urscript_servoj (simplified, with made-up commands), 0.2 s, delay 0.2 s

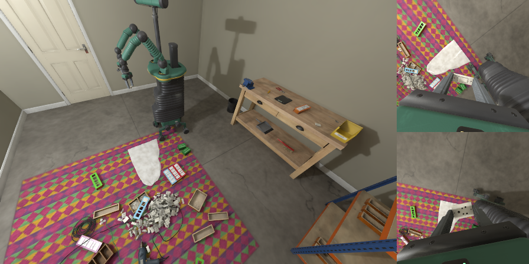R joints 16 30 25 108 -18 45 -103, 472 -173 1075, 0 0 -100, -85 -53 0, 55. L joints 12 27 13 112 -8 42 -39, 460 197 1076, 1 0 -100, -71 -71 -1, 55. Torso joints 778. Base. Camera 458 1798 1864, -36 -59 -72, -89 45 7
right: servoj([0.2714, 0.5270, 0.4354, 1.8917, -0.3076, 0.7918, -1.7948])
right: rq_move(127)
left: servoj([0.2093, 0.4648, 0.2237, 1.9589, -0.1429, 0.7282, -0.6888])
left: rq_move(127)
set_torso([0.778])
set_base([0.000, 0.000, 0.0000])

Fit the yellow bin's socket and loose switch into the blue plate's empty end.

right: servoj([0.2706, 0.5241, 0.4358, 1.8951, -0.3072, 0.7898, -1.7928])
right: rq_move(150)
left: servoj([0.2109, 0.4636, 0.2237, 1.9606, -0.1429, 0.7279, -0.6905])
left: rq_move(149)
set_base([0.129, 0.010, 0.2232])
